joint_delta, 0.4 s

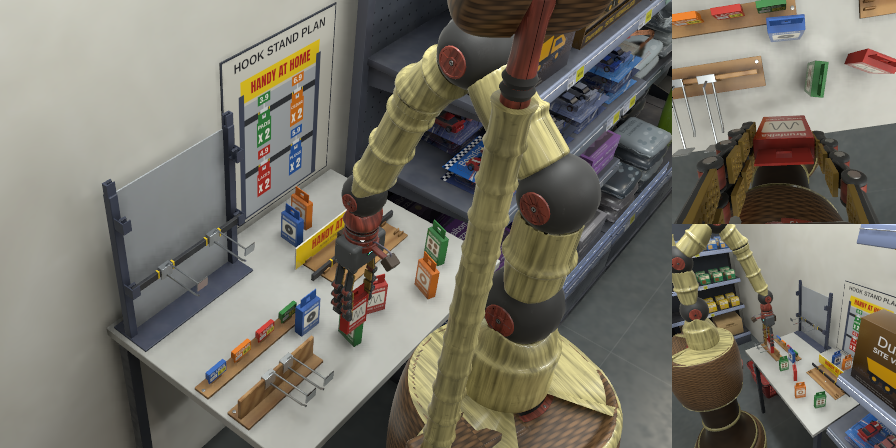R joints -10 -1 42 119 -2 20 0, 383 60 210, 0 -1 -100, 22 -98 2, 57. Torso joints 304. Camera -554 788 1447, 61 -44 -66, -54 -84 6

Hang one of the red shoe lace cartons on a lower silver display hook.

R401600481381526537553498
